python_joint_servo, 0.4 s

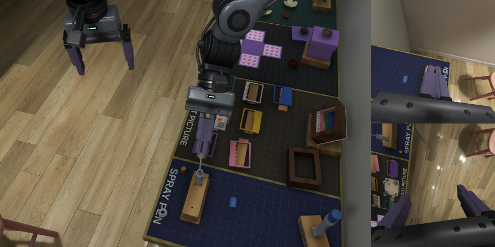R joints 136 0 -117 90 -60 46 -22, 459 41 303, 1 3 -100, 40 -91 -2, 94. L joints -41 133 31 129 -40 -35 -21, 545 279 205, 76 4 -65, 5 -100 0, 2. Torso joints 536. Base. Camera 881 335 752, -57 -16 -81, -27 96 0
right.servo_j([2.380, 0.000, -2.050, 1.568, -1.056, 0.800, -0.391])
right.gripper.move(0.094)
left.servo_j([-0.724, 2.323, 0.539, 2.257, -0.691, -0.611, -0.371])
left.gripper.move(0.002)
torso.move(0.536)
base.move(0.000, 0.000, 0.000)

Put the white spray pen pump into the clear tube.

left.servo_j([-0.862, 2.338, 0.506, 2.222, -0.563, -0.721, -0.442])
left.gripper.move(0.000)
